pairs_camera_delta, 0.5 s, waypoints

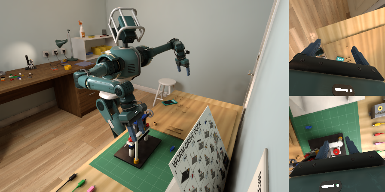R -26 166 753, 27 93 25, -51 35 -79, 53. L 319 -192 1412, 27 79 55, 47 39 -79, 100. Base. Camera 637, 3 -91 -42

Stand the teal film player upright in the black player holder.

R: position x=+2 y=-23 z=-9 | base forward=+0 left=+0 turn_left=+0.0
